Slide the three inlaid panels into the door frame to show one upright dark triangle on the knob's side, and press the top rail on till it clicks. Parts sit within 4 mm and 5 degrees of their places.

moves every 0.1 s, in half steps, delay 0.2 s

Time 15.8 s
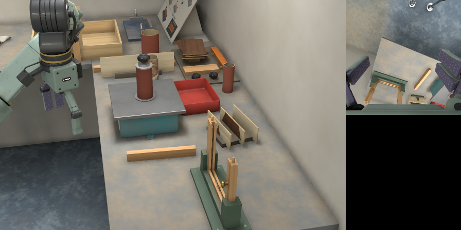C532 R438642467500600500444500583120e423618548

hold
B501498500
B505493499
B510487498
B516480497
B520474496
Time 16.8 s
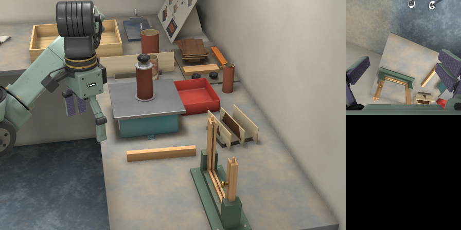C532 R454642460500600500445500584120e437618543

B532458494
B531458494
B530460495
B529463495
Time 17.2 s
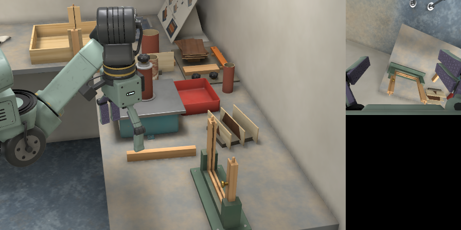C532 R475642451500600500447500585120e459618534

B526467495
B522471495
B518476496
B513483498
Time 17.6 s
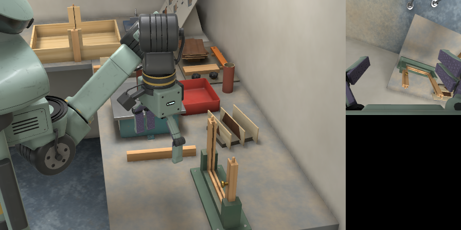C532 R494642442500600500448500585120e480618525

B509489499
hold
hold
hold
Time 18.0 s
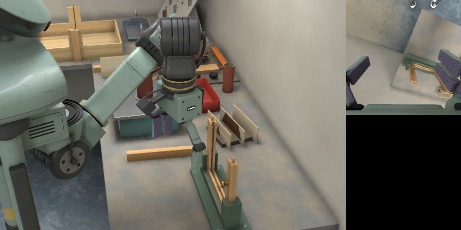C532 R502642438500600500448500586120e490618520

hold
hold
hold
hold
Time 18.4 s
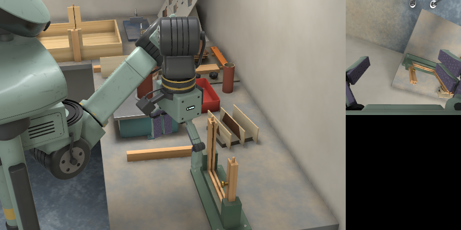C532 R501642438500600500448500586120e490618520

R519510525500498500460
R537520552500496500460
R551528572500490500460
R556530578500484500460
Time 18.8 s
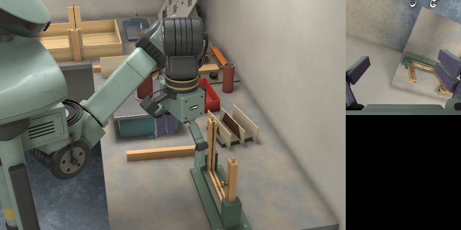C532 R504643442500600500448500585117e490619522

R562532581502476500460
R560530581502470500460e467524546
R561532583502468498460e447500545
R559532583500468498460e448498539
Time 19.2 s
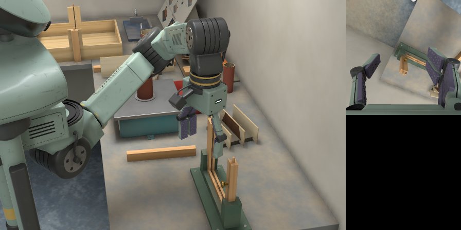C532 R516650459499600500436500577084e487628533

R555530584500468498500e463510533
R553532586500468498500
R551532588500468498500
R546532589502468500500
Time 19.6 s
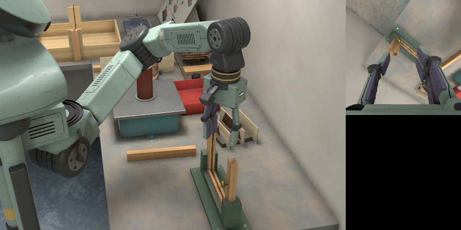C532 R529657477500600500420500559048e477630541

R542532591502468500500e473514522
R538534594502468498500e459492519
R534532593500468498500e459490517
R531530597500468498500
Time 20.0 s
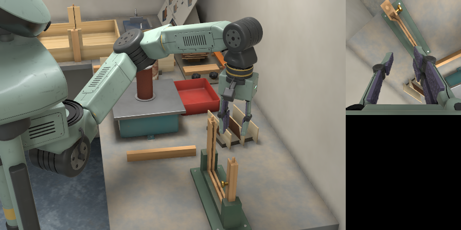C532 R538664497499600499408499539040e472635547

R527534599500468498500
R523534598502468498500
R517532599502468500500
R512532601502468500500
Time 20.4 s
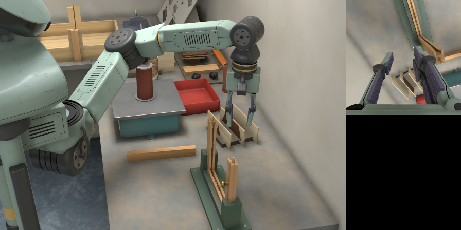C532 R544672518500600499401500516040e465635551

R510534600500468498500
R506532602500468498500
R503530599502468500500
R500532603502468500500
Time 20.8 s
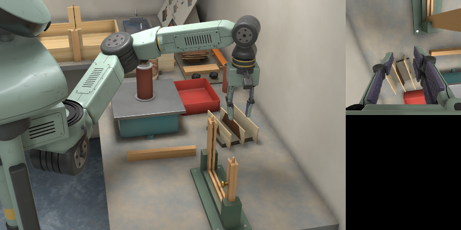C532 R547679540500600499400500492040e461639554

R501532599502472498500
R500532601502476498500
R501532599500482498500
R499534593500490500500
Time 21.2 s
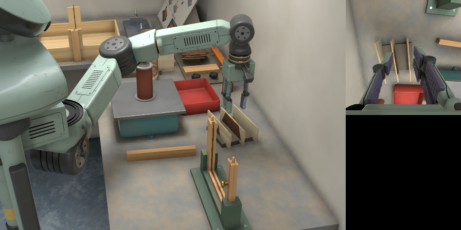C532 R547686562500600500405500470040e459643556

R500536573502494500500
R500530542
R502518518
R501506506
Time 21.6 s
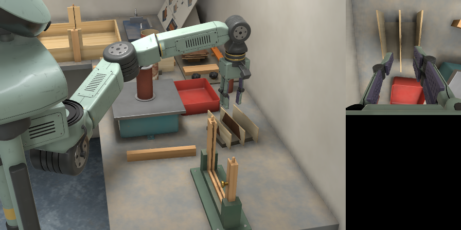C532 R546693580499600499407499462040e461648556

hold
hold
R502526502
R503552505500500500482
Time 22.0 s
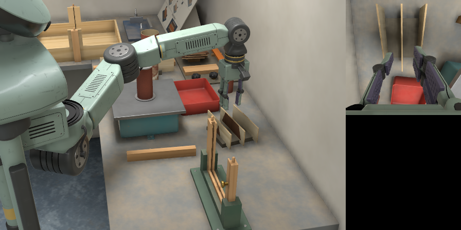C532 R547695581500600500407500463040e461649557

R501562504
R502558502
R500550502
R500542500
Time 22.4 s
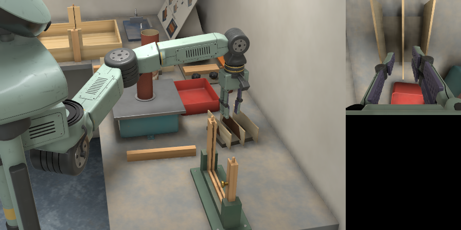C532 R547705582500600500407500463030e461653558

R500524500
hold
hold
R500498500500500500478
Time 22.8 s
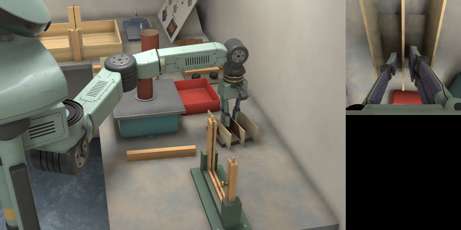C532 R547712582500600500407500463022e460657559

hold
hold
hold
hold
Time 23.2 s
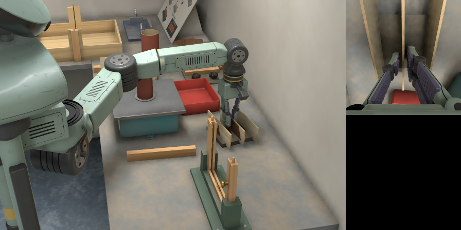C532 R547712582500600500407500463014e460657559

hold
hold
hold
hold
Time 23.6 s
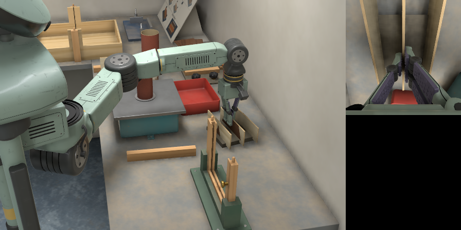C532 R547712582500600500407500463003e460657559

hold
R500466500
R500430498
R499402494
R497394490500502500500
R493392481500504500500
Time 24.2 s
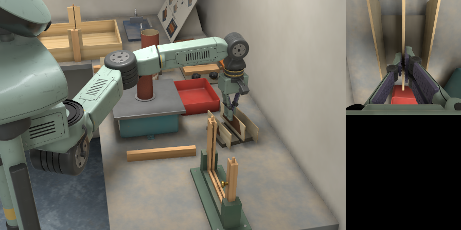C532 R547705582500600500407500463003e460654558

R488396468500506500500
R480406451500506500500
R474418436500506502500
R471438419500506502500
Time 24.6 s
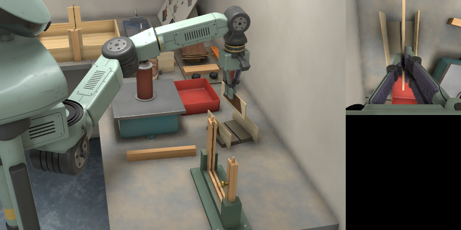C532 R546682578501600500406501465003e460642555

R468452407498506502500
R467466399498506500500
R468472397498506502500
R474476394498506502500
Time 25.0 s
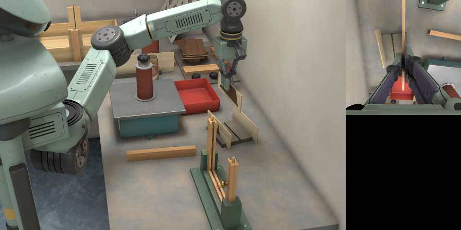C532 R540667561500600501405501469003e454634554

R481476390498506502500
R487476391498506502500
R491476392498506500500
R499478389498506500500
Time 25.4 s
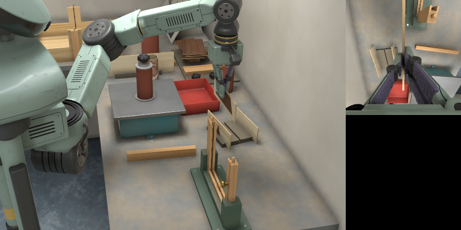C532 R534662541500600501404501473003e450629553

R505478390498506500500
R509476390498506502500
R513476389
R517480391498502500500e559486466
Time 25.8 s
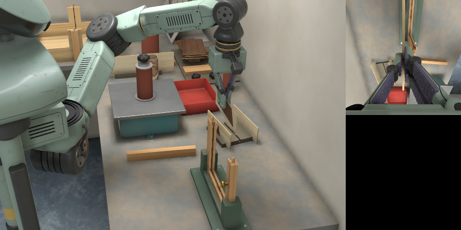C532 R533657515500600501402501478003e455624549

R516486395e567502469
R512498415
R508508441
R504506468
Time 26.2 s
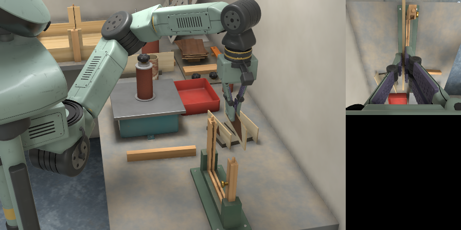C532 R536652494500600501402500480003e467621542

hold
hold
hold
R491502519
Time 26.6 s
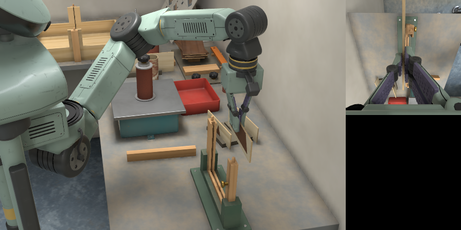C532 R538653483500600500402500480003e472620539

R482504540
R477504551
R475504551
R475508547
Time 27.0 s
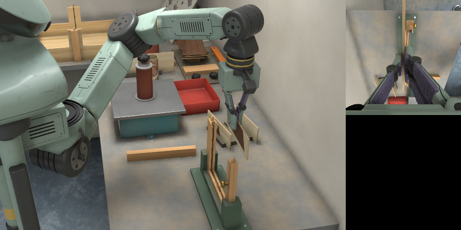C532 R536653488500600500402500480003e469621541

R478514543
R486524530
R494534513
R497540504
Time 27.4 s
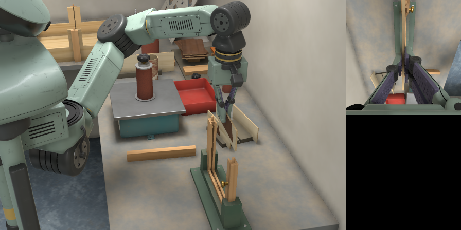C532 R531655498501600500402500480003e461625547

R500540500
R500546500
R500556500
R500570500
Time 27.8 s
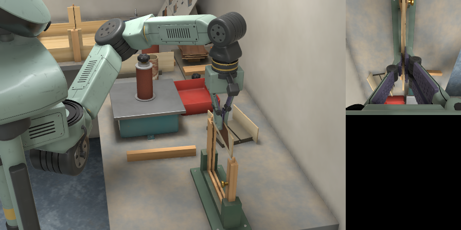C532 R530662500500600500402500480003e459629550

R500580500
R500582500
R500584500
R500584500
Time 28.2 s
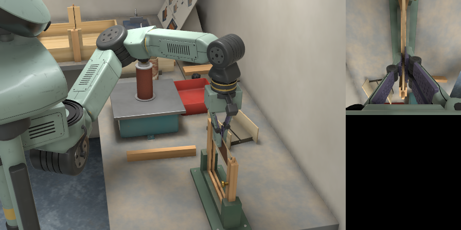C532 R530678500500600500402500480003e459635553

R500580500
R500564500
R500550500
R500536500
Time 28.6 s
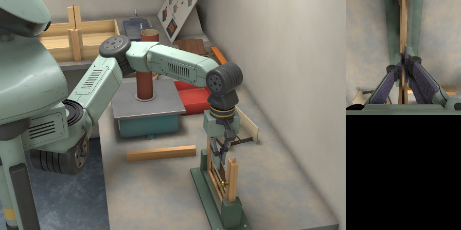C532 R530694500500600500402500480003e459643556

R500524500
R500512500
hold
hold
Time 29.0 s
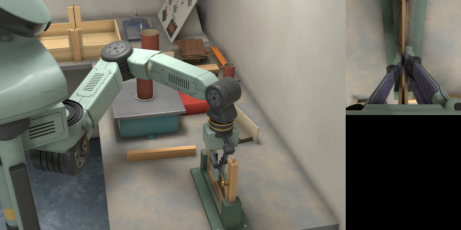C532 R530705500500600500402500480003e460647557

R500500500
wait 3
R500500500500500500510
R500500500500500500508
hold
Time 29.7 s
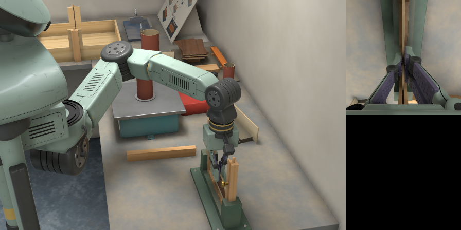C532 R530705500500600500402500480003e460647557

hold
R500488500500500500516
R500460500
R505430505
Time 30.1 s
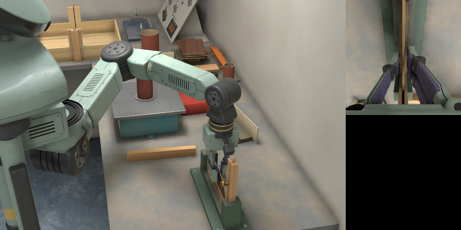C532 R530705500500600500402500480014e460647557

R518412517
R536418531500498500500
R558440548500494502500
R574464563500494502500
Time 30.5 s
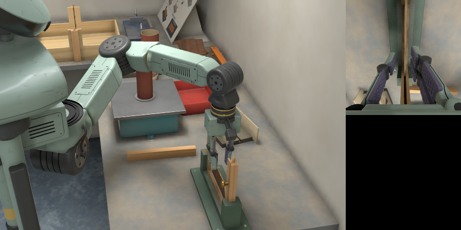C532 R531691501501600500402501480030e459642555

R581488570500494500500
R581500574502492498500
R574508577502492498500
R569510586502492498500
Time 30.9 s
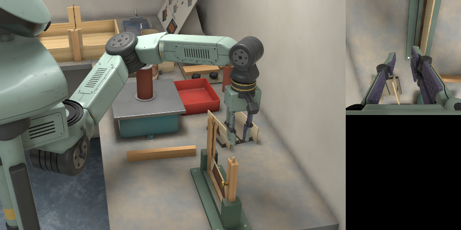C532 R546682514499600499403499476030e466639552

R558510595502494498500
R547510601502494498500
R530512603502492498500
R518512607502492498500
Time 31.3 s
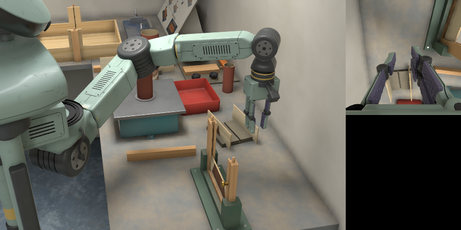C532 R560684532499600499404499471030e474641549

R503512609502492498500
R493512612502494498500
R487514609502494498500
R483524609
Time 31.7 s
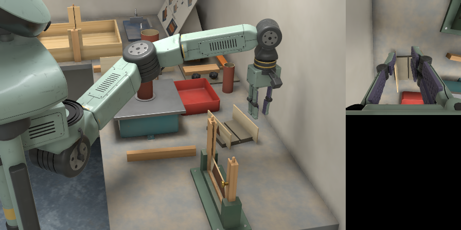C532 R564686554500600499406499466030e476644548

R484540601502496500500
R487550583
R493556550
R497548522
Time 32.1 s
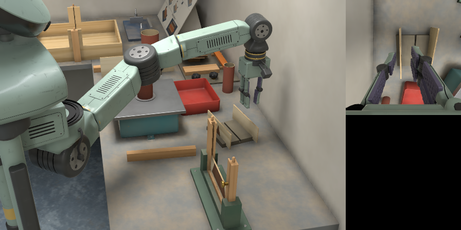C532 R561691577500600499407500462030e477647548

R499526508
hold
hold
R500518500500500500492
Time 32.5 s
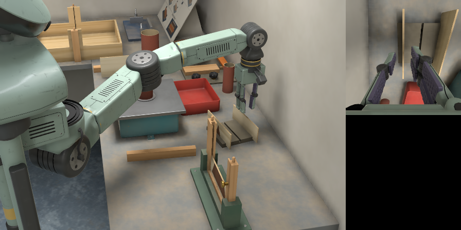C532 R560700584500600500407500462030e477652549

R500538498
R500546498
R500540500
R500534502
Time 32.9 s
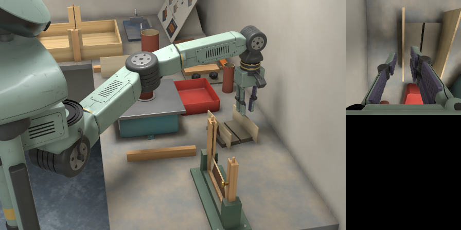C532 R560704584500600500407500462024e477653550

R500530500
R500520500
hold
hold
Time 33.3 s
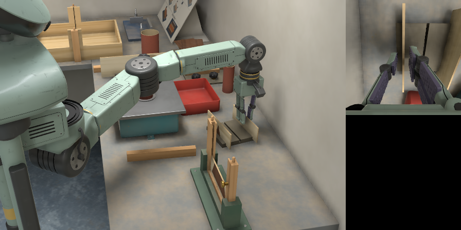C532 R560711584500600500407500462022e476657551

R500498500500500500478
hold
R500500500
hold
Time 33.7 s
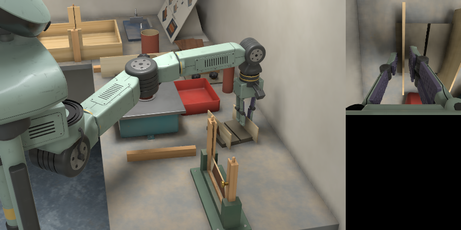C532 R560712584500600500407500462020e476658551

hold
hold
hold
hold
